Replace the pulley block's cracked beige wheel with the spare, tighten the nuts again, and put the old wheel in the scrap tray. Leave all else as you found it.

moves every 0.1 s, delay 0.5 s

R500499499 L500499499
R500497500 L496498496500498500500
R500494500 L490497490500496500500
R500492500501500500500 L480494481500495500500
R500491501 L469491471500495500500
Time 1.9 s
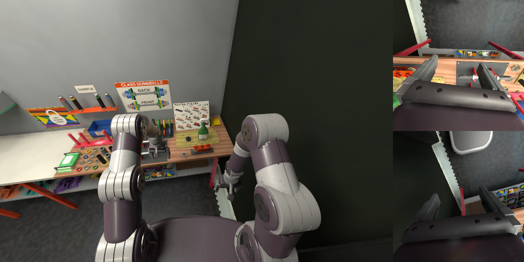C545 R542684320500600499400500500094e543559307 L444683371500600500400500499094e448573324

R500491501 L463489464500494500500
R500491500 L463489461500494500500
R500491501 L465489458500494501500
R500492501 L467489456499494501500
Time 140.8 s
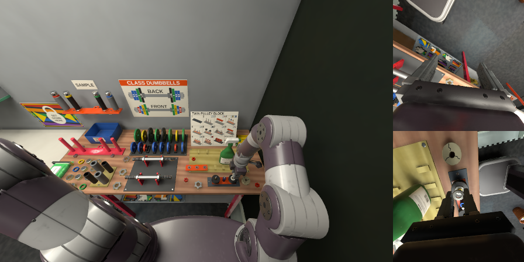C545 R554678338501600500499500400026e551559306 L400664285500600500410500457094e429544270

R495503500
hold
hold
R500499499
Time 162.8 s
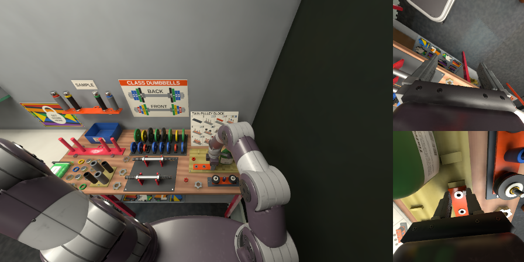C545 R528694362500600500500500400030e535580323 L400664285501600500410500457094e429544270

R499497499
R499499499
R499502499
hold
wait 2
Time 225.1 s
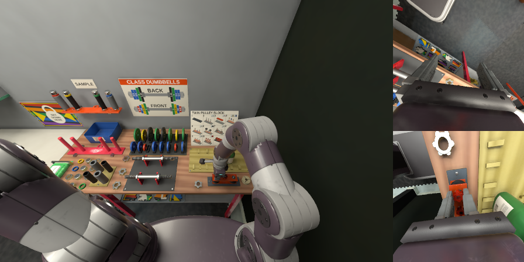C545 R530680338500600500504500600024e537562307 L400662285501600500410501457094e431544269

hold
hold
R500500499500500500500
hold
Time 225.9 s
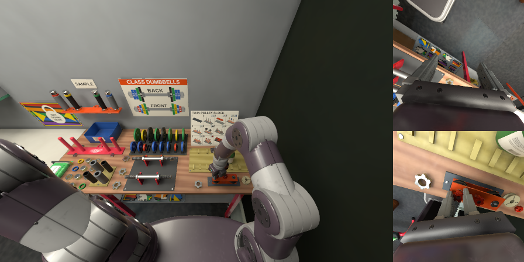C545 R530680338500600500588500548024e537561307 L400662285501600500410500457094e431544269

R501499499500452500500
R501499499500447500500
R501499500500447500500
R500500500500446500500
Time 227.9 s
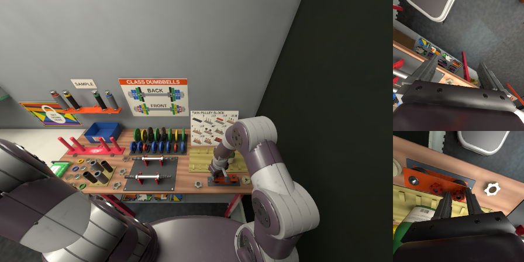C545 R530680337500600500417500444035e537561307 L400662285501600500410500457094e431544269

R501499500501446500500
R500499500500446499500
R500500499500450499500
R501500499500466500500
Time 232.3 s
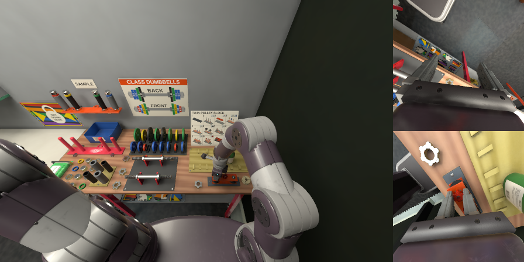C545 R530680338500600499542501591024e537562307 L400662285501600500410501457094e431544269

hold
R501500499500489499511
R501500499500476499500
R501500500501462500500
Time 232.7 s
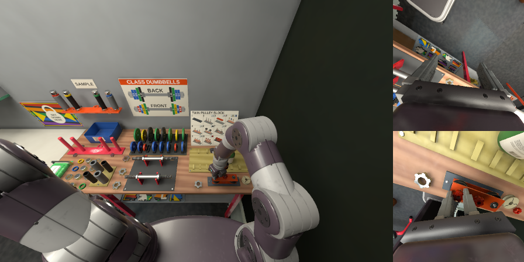C545 R530681338499600500587501549024e537562307 L400662285501600500410501457094e431544269

R500499500501451500500
R500499499500447500500
R501499499500447500500
R501499500500447500500
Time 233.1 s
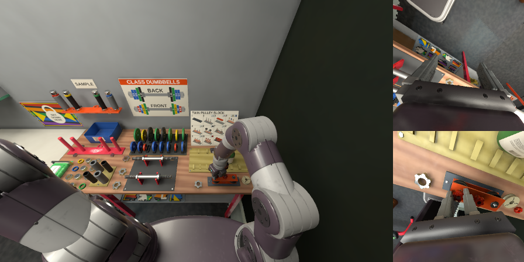C545 R530681337500600500585500553035e537562307 L400662285501600500410500457094e431544269

R501500499500446500500
R501500499500446500500
R501499499500447499500
R500499500500446499500
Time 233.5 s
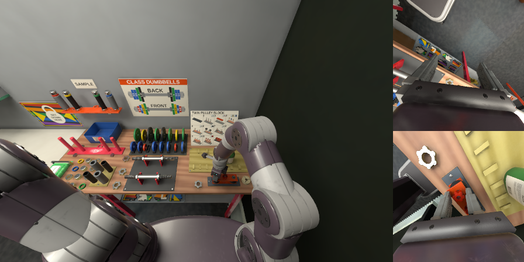C545 R530681338500600500531500595035e537562307 L400662285501600500410500457094e431544269

R500500500500446500500
R501500499500446500500
R501499499500446500500
R500499500500446500500
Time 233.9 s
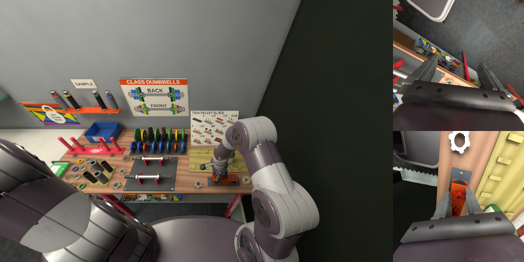C545 R530681337500600500452500588035e537562307 L400662285501600500410500457094e431544269

R500499500500446500500
R501500499500446500500
R501500499501446500500
R501499499501446500500
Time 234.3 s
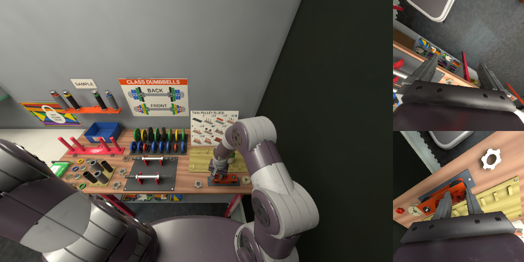C545 R530681337500600500403500523035e537562307 L400662285501600500410500457094e431544269

R501499499500446499500
R501500499500446499500
R500500500500446500500
R500499500500446500500
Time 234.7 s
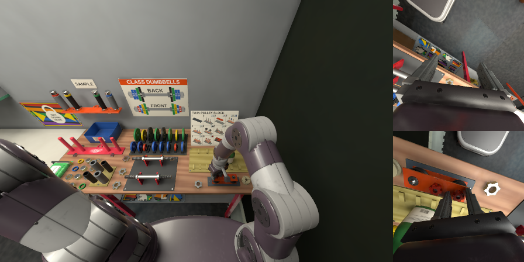C545 R530681338500600500417500444035e537562307 L400662285501600500410500457094e431544269

R501499499501446500500
R501499499501446500500
R501499499500450499500
R500500500500465499500
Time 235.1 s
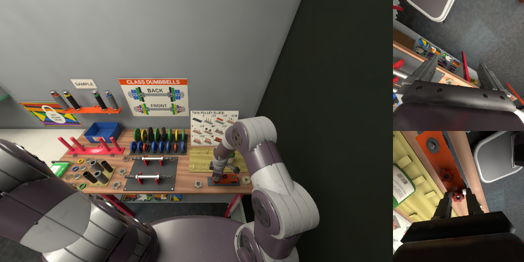C545 R530681337500600500485500401035e537562307 L400662285501600500410500457094e431544269

R500500500500483500500
R501499500500494501500
hold
hold
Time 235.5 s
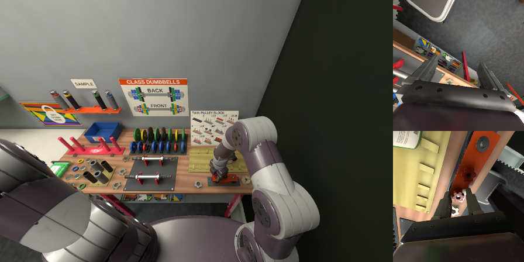C545 R530681337500600500563500423035e537562307 L400662285501600500410500457094e431544269

hold
R500500499500500500465
hold
hold
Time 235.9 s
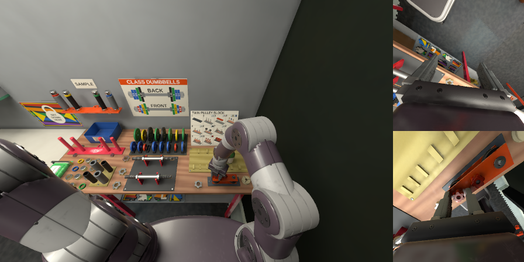C545 R530681338500600500586500449035e537562307 L400662285501600500410500457094e431544269

hold
R501499499500506500500
R501499499500518500500
R501499499500531500500
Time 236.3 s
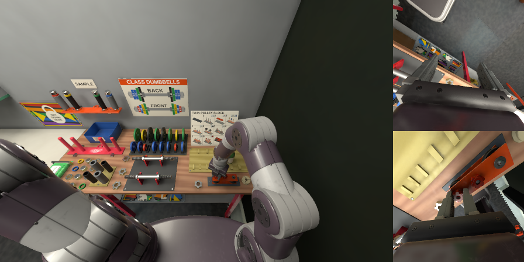C545 R530681338500600500586500449024e537562307 L400662285501600500410500457094e431544269

R501499499500541500500
R501499499500548500500
R501499499500550500500
R501499499499550500500
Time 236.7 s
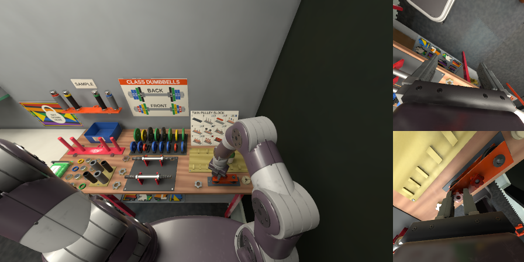C545 R530681338500600500582500442024e537562307 L400662285501600500410500457094e431544269

R501499499499550500500
R500499499500550500500
R500499499500551501500
R501499499500551501500
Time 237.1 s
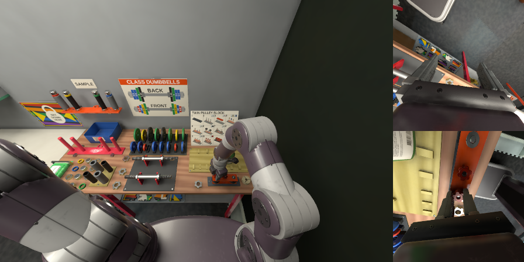C545 R530681337500600501530501405024e537562307 L400662285501600500410500457094e431544269

R500499499500550501500
R500499499500551501500
R500499499500551501500
R500500500500551501500
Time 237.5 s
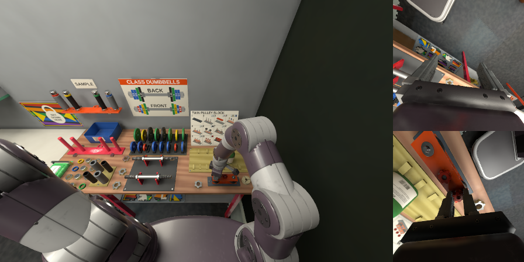C545 R530681337501600500455501411024e537562307 L400662285501600500410500457094e431544269

R500500500500551501500
R500499500500551501500
R500499500500550501500
R500500500501550501500
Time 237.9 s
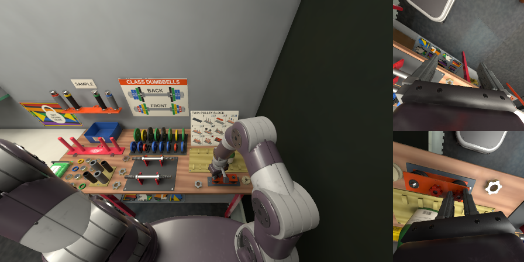C545 R530681337500600500405501468024e537562307 L400662285501600500410500457094e431544269

R500500500501551501500
R500499500501551501500
R500500500501551501500
R500500500501550501500
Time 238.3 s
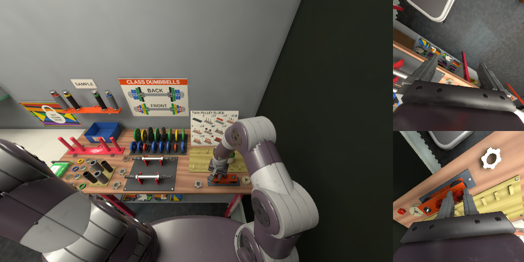C545 R530681337501600500410501544024e537562307 L400662285501600500410500457094e431544269

R501500500500550500500
R501500500500550500500
R501500500501550500500
R501500500501550500500
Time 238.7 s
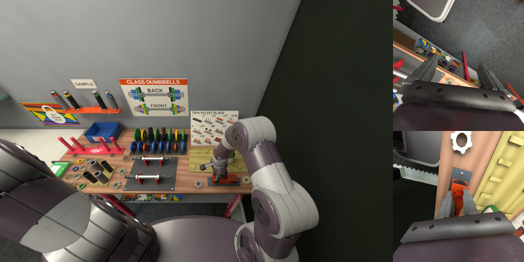C545 R530681337500600500466500594024e537562307 L400662285501600500410500457094e431544269

R501500500501550500500
R501500500501539500500
R501499500500518500500
hold
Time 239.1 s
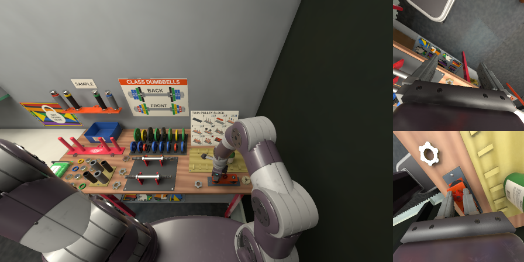C545 R530681337500600499542501591024e537562307 L400662285501600500410501457094e431544269

hold
R501499499501500499500
hold
hold
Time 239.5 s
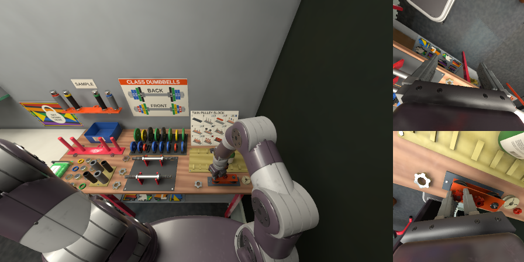C545 R530681338499600500587501548024e537562307 L400662285501600500410501457094e431544269

R501499500
R501499500500494500511
R501499500500484500500
R501500499501470500500
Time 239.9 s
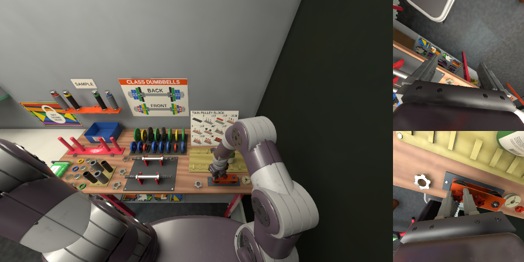C545 R530681337500600500588500547024e537562307 L400662285501600500410500457094e431544269

R500500499501456500500
R500499499500449499500
R501499500500447499500
R501500500500446500500
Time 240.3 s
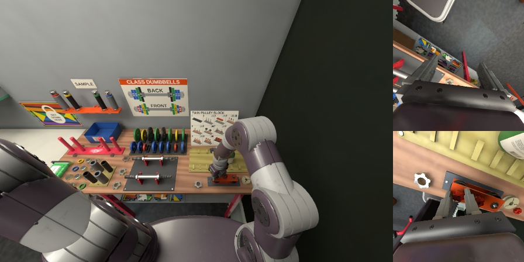C545 R530681338500600500584501554035e537562307 L400662285501600500410500457094e431544269

R501500499500446500500
R501499499500447500500
R501499499500447500500
R501499499500446500500
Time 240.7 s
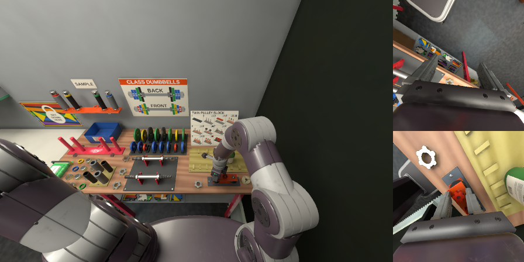C545 R530681338500600500532500595035e537562307 L400662285501600500410500457094e431544269

R500500499500446500500
R500500500500447500500
R501499500500447500500
R501499499500446500500
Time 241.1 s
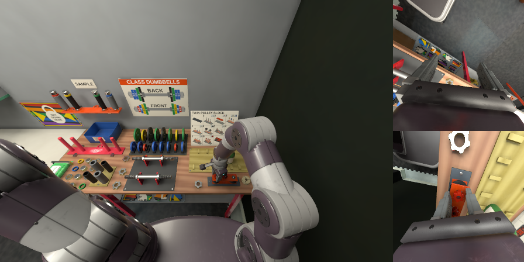C545 R530681338500600500452500587035e537562307 L400662285501600500410500457094e431544269

R501499499500446499500
R500500499501445499500
R500500500500445500500
R501499500500446500500
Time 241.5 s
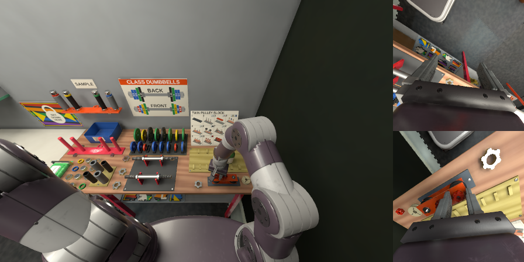C545 R530681338500600500403500524035e537562307 L400662285501600500410500457094e431544269

R501499499500446500500
R501499499500447500500
R501500499500447500500
R500500500501446500500
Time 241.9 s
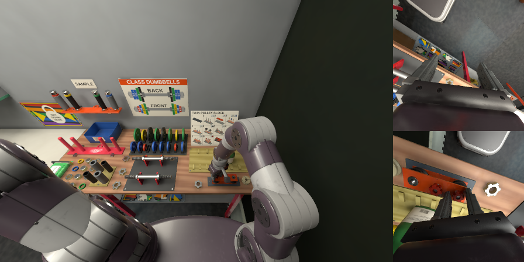C545 R530681337500600500417500444035e537562307 L400662285501600500410500457094e431544269

R500499500501446500500
R501499499500445499500
R501499499500446499500
R500499500500456500500
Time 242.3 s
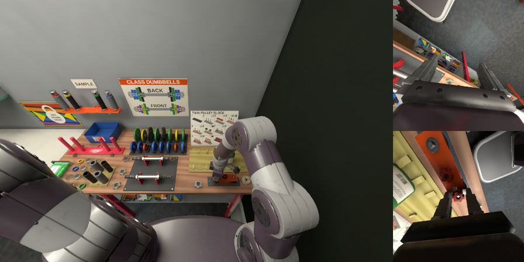C545 R530681338500600500485500401035e537562307 L400662285501600500410500457094e431544269

R501500500501476500500
R501500499501489500500
hold
hold
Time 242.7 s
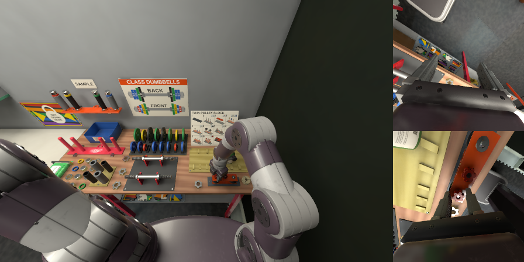C545 R530681337500600500564500423035e537562307 L400662285501600500410500457094e431544269

hold
R501499500500500500465
hold
hold
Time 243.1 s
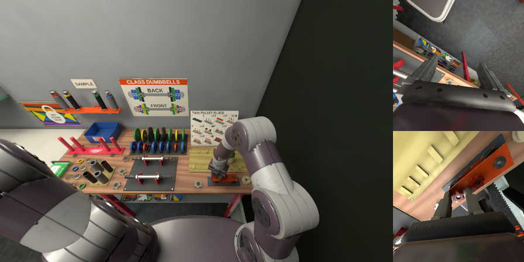C545 R530681337500600500586500449035e537562307 L400662285501600500410500457094e431544269

hold
R500500499500507501500
R500500499500518501500
R500500499500530500500
R500500499500541500500
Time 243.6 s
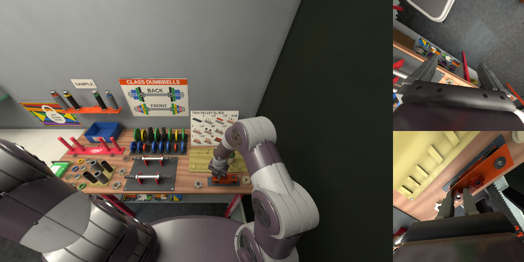C545 R530681338500600500586500449024e537562307 L400662285501600500410500457094e431544269

R500500499500548501500
R501500499500550501500
R501500500500551501500
R500500500500550501500
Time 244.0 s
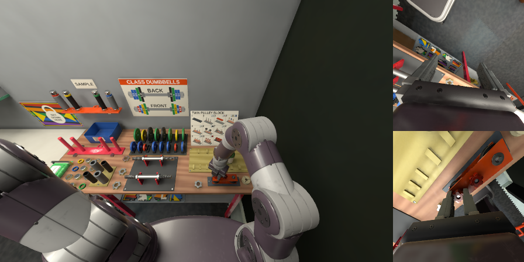C545 R530681338500600500579500438024e537562307 L400662285500600500410500457094e431544269

R500500500500550501500
R500500500500550501500
R500500500500550501500
R500500500500551501500
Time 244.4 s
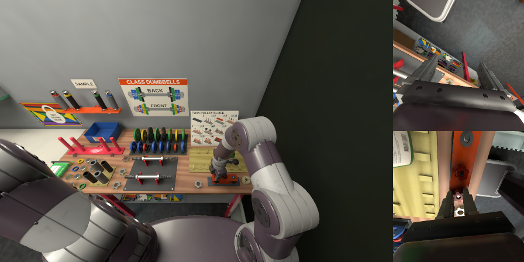C545 R530681337500600500521500402024e537562307 L400662285501600500410500457094e431544269

R500500500500551501500
R500500500501550501500
R500500499501550500500
R500500500500550501500
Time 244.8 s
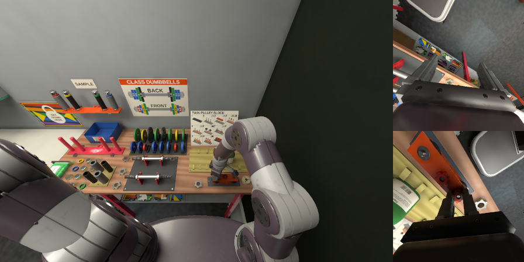C545 R530681338500600500447500415024e537562307 L400662285501600500410500457094e431544269

R501500500500550501500
R501500500500550500500
R500500499501550500500
R501500499501550500500
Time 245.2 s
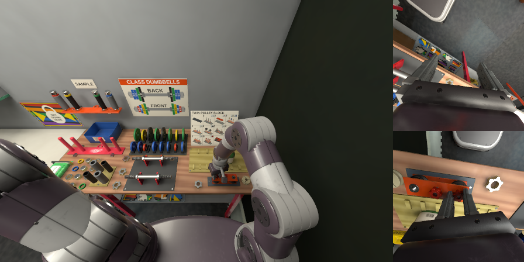C545 R530681338500600500403500477024e537562307 L400662285501600500410500457094e431544269

R501500500500550501500
R501500500500550500500
R501500499500550500500
R501500499501550500500
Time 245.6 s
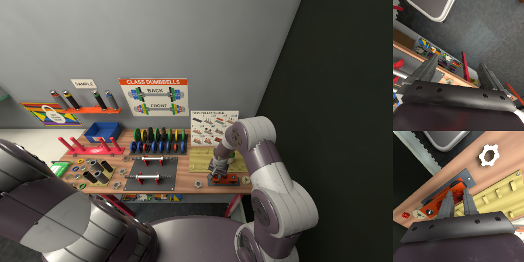C545 R530681338500600499414500551024e537562308 L400662285501600500410500457094e431544269

R501500499500550500500
R501500500500551500500
R500500499500545500500
R500500499500537500500
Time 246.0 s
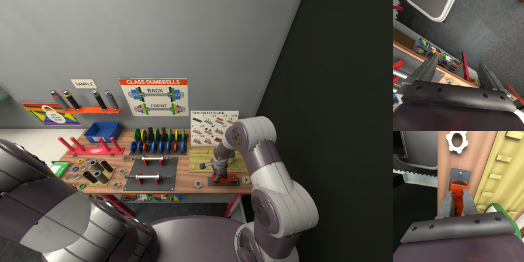C545 R530681338500600499474500597024e537562307 L400662285501600500410500457094e431544269

R501500499500525500500
R501500499500514500500
hold
hold
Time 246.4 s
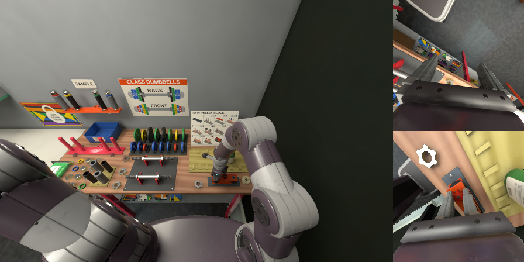C545 R530681338500600500547500588024e537562307 L400662285501600500410500457094e431544269

R501500499500518500500
R501500499500531500500
R501500499500524500500
hold
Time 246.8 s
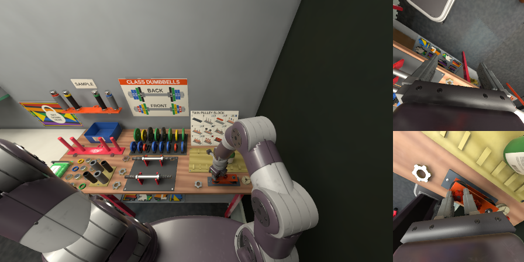C545 R530681338500600500574500567025e537562307 L400662285501600500410500457094e431544269

hold
hold
R500500500500491500511
R500500500500478500500
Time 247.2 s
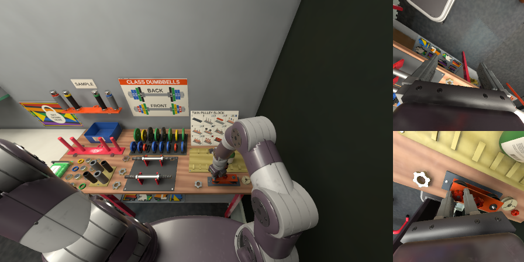C545 R530681338500600500587500549027e537562307 L400662285501600500410500457094e431544269

R501499500500464500500
R501499499500454500500
R501499499500450500500
R501500499500449500500
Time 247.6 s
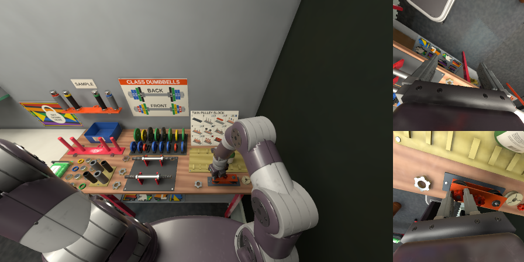C545 R530681337500600500590500543026e537562307 L400662285501600500410500457094e431544269

R500500500500449500500
R500498500500452500503
R501491499500470500500
R503485499500487500500
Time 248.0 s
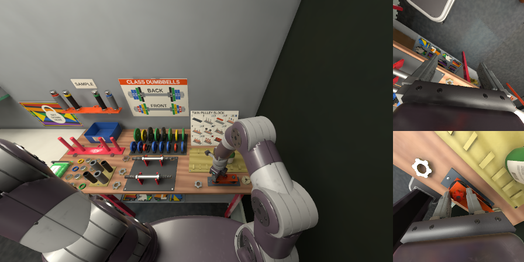C545 R530681338500600500557500582037e537562307 L400662285501600500410500457094e431544269

R512484499500489500500
R523488497500484500500
R537494497500482500500
R548499496500482500500
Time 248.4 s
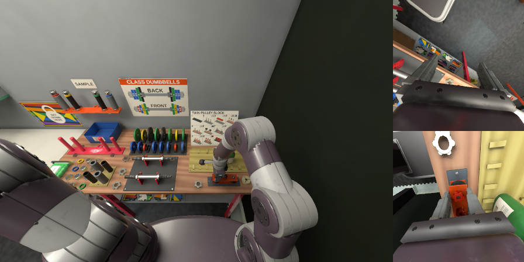C545 R530681338500600500484500599040e537562307 L400662285501600500410500457094e431544269

R553501495500481499500
R555502495500481499500
R555505495500481499500
R554509495500481499500
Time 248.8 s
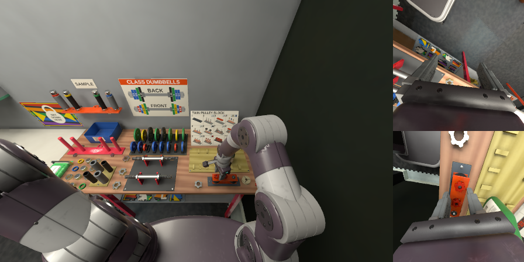C545 R535675337500600500461500592040e541558304 L400662285501600500410501457094e431544269

R552516494500481499500
R550523495500481498500
R545526496500481498500
R539524496500481499500
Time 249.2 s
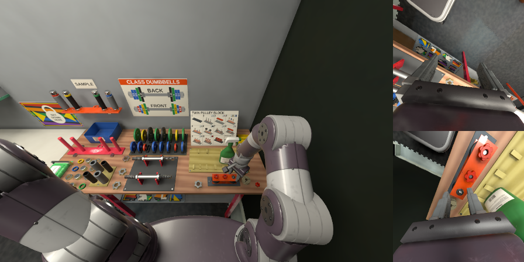C545 R557675335499600500436499577040e553557303 L400662285501600500410501457094e431544269

R529518496500481499500
R517511498500483498500
R508504499500490498500
hold
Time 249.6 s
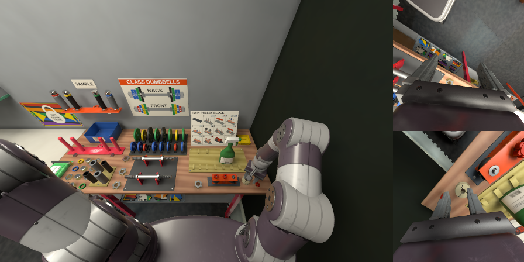C545 R579682333499600500417499555040e568563305 L400662285501600500410501457094e431544269

hold
hold
hold
R500506500
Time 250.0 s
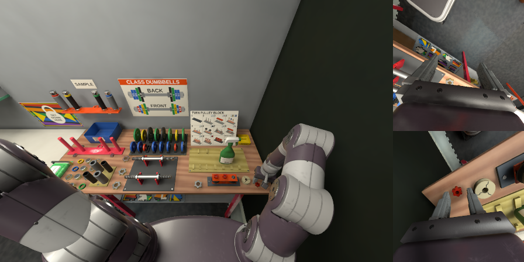C545 R592690332499600500404499530040e577570308 L400662285500600500410500457094e430544269

R500512500
R500513500
R500512499
R500507499
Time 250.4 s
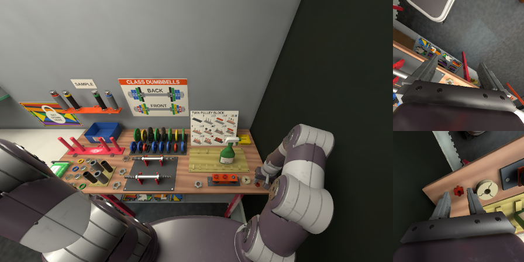C545 R593690332500600500404500527040e577570308 L400662285500600500410500457094e431544269

R500501500501500500500
hold
R500499499500500500460
hold
